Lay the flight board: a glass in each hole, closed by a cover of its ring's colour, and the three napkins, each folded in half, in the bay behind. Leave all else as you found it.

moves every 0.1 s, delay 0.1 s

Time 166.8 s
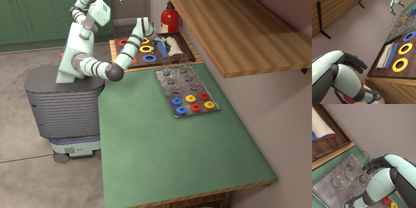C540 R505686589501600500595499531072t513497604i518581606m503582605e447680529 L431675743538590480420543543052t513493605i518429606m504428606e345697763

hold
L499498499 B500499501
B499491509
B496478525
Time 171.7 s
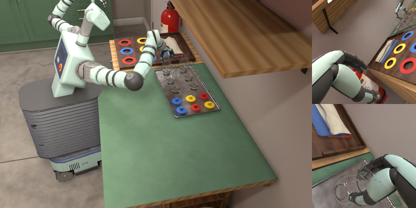C540 R515704596500600500584500554041t513512604i518565605m503566605e471686517 L402675726541591491412542520052t513493605i518429606m504428606e315697723

hold
Ri500491499
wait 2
R499493499
R499486499
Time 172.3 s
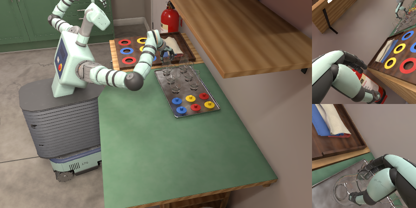C540 R515704596500600500584500554041t513512604i518565605m503566605e471686517 L402675726541591491412542520052t513493605i518429606m504428606e315697723

R499480500
R497476503
R490478511
R483482520
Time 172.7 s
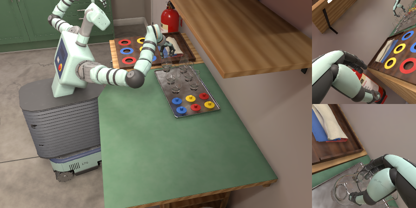C540 R513695598500600500584500554041t513512604i518565605m503566605e473683521 L402675726541591491412542520052t513493605i518429606m504428606e315697723

R479486527
R476489533
R476493536
R477496538
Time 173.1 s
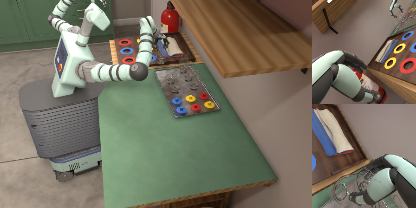C540 R504691613501600500584500554041t513512604i518565605m503566605e478679533 L402675726541591491412542520052t513493605i518429606m504428606e315697723

R478498539
R479498539
R481498539
R482498540
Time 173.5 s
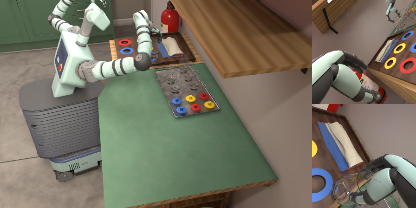C540 R495691631501600499584500554041t513512604i518565605m503566605e482674549 L402675726541591491412542520052t513493605i518429606m504428606e315697723

R482498541
R483498540
R485498540
R486498540501500500500
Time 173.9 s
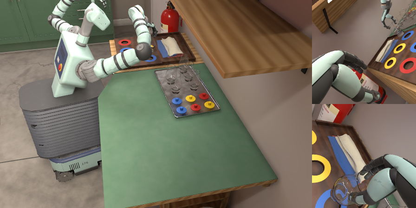C540 R488691650500600499584500554041t513512604i518565605m503566605e481670567 L402675726541591491412542520052t513493605i518429606m504428606e315697723

R486499541e494502543
R486499542
R487499541
R488498540
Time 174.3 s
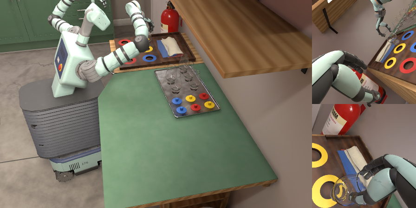C540 R483691669500600499584500554041t513512604i518565605m503566605e476669586 L402675726541591491412542520052t513493605i518429606m504428606e315697723

R489499538
R490500536
R491501532
R493500529
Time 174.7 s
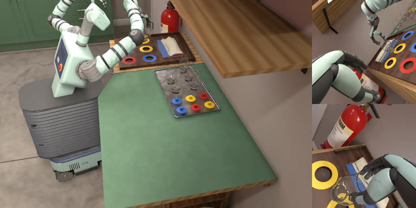C540 R478692686500600499584501554041t513512604i518565605m503566605e468670602 L402675726541591491412542520052t513493605i518429606m504428606e315697723

R495500526
R496502522
R497505516
R498508511
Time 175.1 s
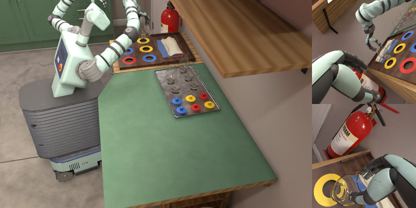C540 R476694696500600499584500554041t513512604i518565605m503566605e461672612 L402675726541591491412542520052t513493605i518429606m504428606e315697723

R499508507
R499506504
R499503501
hold
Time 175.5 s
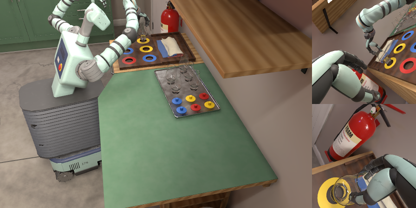C540 R476698699500600500584500554041t513512604i518565605m503566605e460674614 L402675726541591491412542520052t513493605i518429606m504428606e315697723

hold
hold
hold
hold
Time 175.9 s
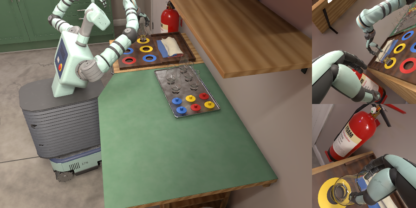C540 R476698699500600500584500554041t513512604i518565605m503566605e460674614 L402675726541591491412542520052t513493605i518429606m504428606e315697723

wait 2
R499502498
R499507498
R500507498
R500505498
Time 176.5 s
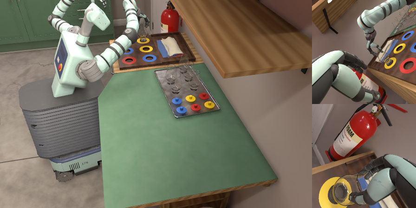C540 R476700699500600500584500554041t513512604i518565605m503566605e461676613 L402675726541591491412542520052t513493605i518429606m504428606e315697723

R499505498
R499505498
R499503498
R499501498
